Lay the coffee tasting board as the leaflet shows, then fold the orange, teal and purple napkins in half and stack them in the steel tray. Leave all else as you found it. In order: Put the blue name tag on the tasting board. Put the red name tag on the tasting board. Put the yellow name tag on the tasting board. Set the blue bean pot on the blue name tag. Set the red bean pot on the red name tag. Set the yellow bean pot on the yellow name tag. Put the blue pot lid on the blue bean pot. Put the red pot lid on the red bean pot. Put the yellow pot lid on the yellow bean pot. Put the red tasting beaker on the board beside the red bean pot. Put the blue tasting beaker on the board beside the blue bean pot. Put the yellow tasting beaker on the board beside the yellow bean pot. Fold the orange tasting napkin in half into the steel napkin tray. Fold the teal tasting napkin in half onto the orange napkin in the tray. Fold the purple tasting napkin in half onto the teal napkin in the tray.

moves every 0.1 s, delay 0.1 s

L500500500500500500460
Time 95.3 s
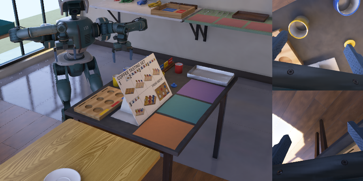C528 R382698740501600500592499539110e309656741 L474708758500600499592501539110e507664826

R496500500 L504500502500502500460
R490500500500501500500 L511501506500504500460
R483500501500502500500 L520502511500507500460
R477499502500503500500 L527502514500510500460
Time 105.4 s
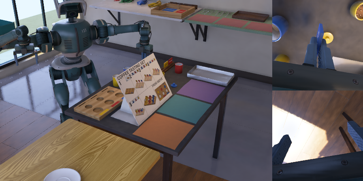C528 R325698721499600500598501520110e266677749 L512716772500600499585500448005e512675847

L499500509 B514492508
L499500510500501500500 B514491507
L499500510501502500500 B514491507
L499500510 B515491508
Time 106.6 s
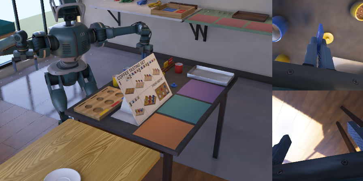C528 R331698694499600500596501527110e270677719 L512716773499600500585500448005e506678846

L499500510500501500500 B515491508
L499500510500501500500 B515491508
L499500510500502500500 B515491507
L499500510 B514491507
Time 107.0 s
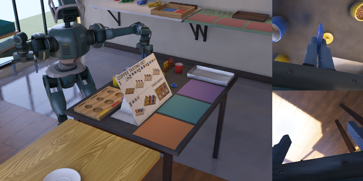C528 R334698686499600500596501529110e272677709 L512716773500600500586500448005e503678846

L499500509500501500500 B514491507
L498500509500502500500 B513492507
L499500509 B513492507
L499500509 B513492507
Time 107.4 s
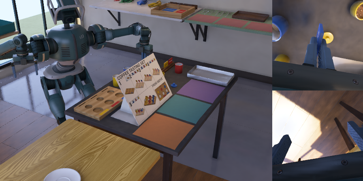C528 R336698678499600500595501531110e274677700 L512716772500600499585500448005e500679845

L499500508500501500500 B513492507
L499500508501502500500 B512493506
L499500508 B511493506
L499500508500501501500 B511493506
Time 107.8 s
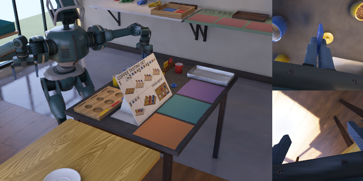C528 R339698671499600500594501533110e276677692 L512716773500600500585500448005e498680844

L499500507 B511494506
L499500506500501500500 B510494505
L499500506 B509494505
L499500506500501500500 B509494505
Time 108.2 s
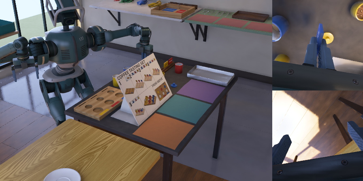C528 R341698666499600500594501534110e278677685 L512716772499600500586500448005e495680844

L500500506500501500500 B508495504
L500500505500501500500 B508496504
L499500505500501500500 B507496504
L499500504 B506496503
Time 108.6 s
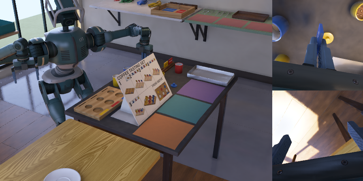C528 R342698660499600500593501536110e279677679 L512716773500600500586500448005e493681843

L500500504 B505497503
L500500503 B505497502
L500500503500501500500 B504498502
B503498502
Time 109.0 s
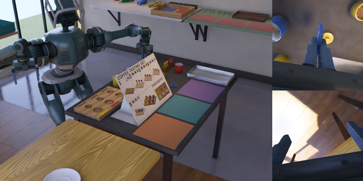C528 R344698658499600500593501536110e280677676 L512716772499600500586500448005e492681843

L499500502 B502498502
B502499501
L500500501
hold
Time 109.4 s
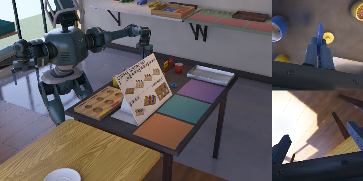C528 R344698656499600500593501537110e281677674 L512716773500600500585500448005e491681842

hold
hold
hold
L495500494
L489501487
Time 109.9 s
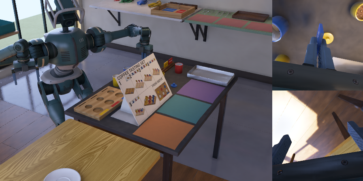C528 R344698656499600500593501537110e281677674 L512716773500600500585500448005e491681842

L483502480
L479502474
L475502468
L471502465
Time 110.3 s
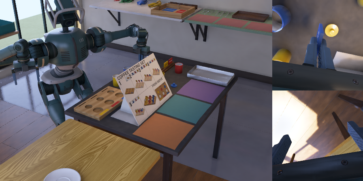C528 R344698656499600500593501537110e281677674 L505717765500600500585500448005e495680837

L469502464
L469502464
L469503465
L468504465500500500500e513491458
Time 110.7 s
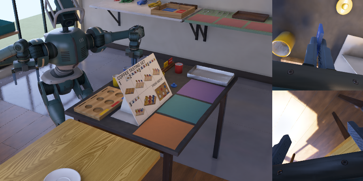C528 R344698656499600500593501537110e281677674 L493718750500600500585500448005e503678823

L467506466
L466506468
L465507470
L464508471499500500500
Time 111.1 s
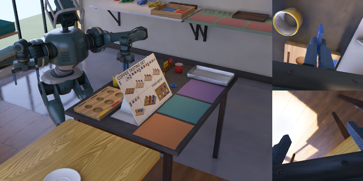C528 R344698656499600500593501537110e281677674 L478720735500600501586501448005e508675804

L464509472
L465509474e496497455
L470508478e494497461
L476506482
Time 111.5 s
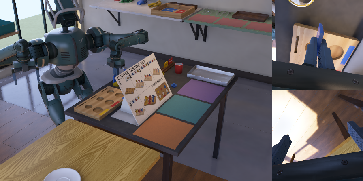C528 R344698656499600500593501537110e281677674 L465723724500600500586500448005e508674784

L483505488
L489503492
L494501496
hold
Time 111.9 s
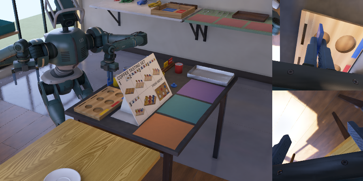C528 R344698656499600500593501537110e281677674 L455726718500600500586500448005e506674773

hold
L500500500
L499501500
L496503500
L492506500500501499500
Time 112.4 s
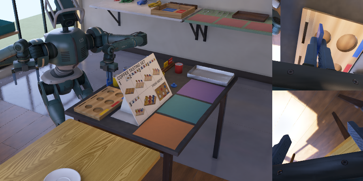C528 R344698656499600500593501537110e281677674 L454726717499600500586500448005e506674773

L487509501500502499500
L484511501
L485513501500501500500
L488514500
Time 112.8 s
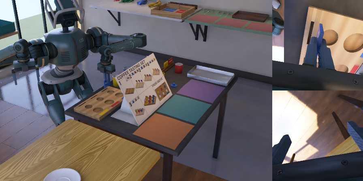C528 R344698656499600500593501537110e281677674 L449729717500600500585500447005e505675768

L493512500
L496508500
L499504501
hold
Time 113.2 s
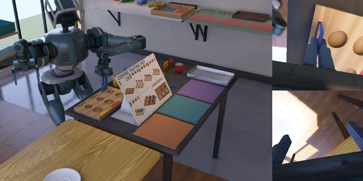C528 R344698656499600500593501537110e281677674 L446734717500600500584500446005e504678766

L500500500
hold
hold
L500501500
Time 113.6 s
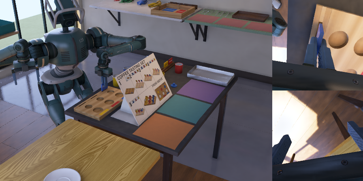C528 R344698656499600500593501537110e281677674 L446735717500600500584500446005e504678766

L500502500501500500500
L500504500
L500505500
L500505500
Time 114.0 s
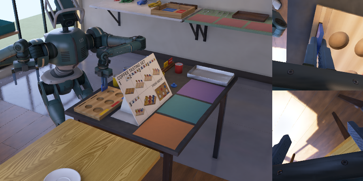C528 R344698656499600500593501537110e281677674 L446736717500600501584500446005e504678765

L500505500
L500505500
L500505500
L500504500
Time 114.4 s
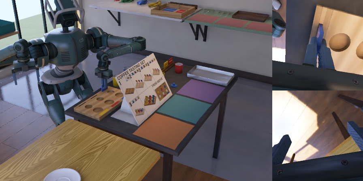C528 R344698656499600500593501537110e281677674 L446738717500600501584500446005e504680765

L500503500
hold
hold
L500501500500500500521
hold
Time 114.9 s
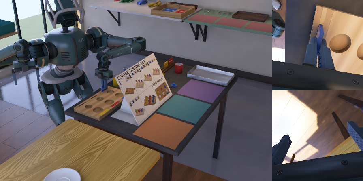C528 R344698656499600500593501537110e281677674 L446739717500600501584500446005e504680765

L500501500
hold
hold
hold
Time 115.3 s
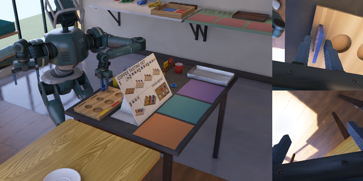C528 R344698656499600500593501537110e281677674 L446739717500600501584500446026e504680765

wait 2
L500491500
L500481500
L500471500e500482502
L503466502e501479506
